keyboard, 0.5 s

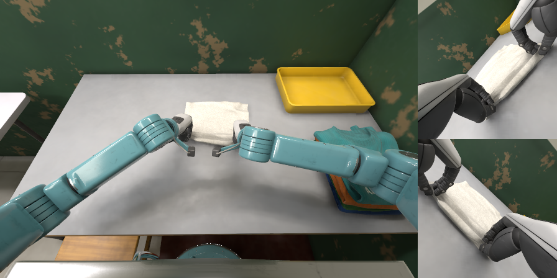R 94 518 331, 0 100 8, 6 -8 100, 0, tips 16 43 122, 19 56 125, 4 54 123. L -77 518 356, 3 99 10, -26 10 -96, 0, tips 17 -42 122, 21 -54 124, 4 -53 123. Base. Head 0 56. Camera 532, 0 83 56, 100 0 0

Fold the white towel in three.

R> a1 r23 w1 k3 middle -1 -1 0 L> d1 r25 w1 k4 j1 index 0 1 -1
